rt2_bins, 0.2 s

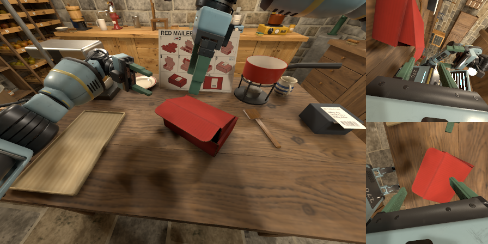R 506 -24 252, -10 23 -97, 99 -1 -10, 110. L 598 118 185, -46 -87 -16, 2 -19 98, 60. Base. Head 0 46. Camera 224 0 390, 69 0 -72, 0 -100 0

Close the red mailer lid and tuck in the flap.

0 123 128 134 128 127 128 0 121 122 135 128 158 133 112 128 128 128 128 128
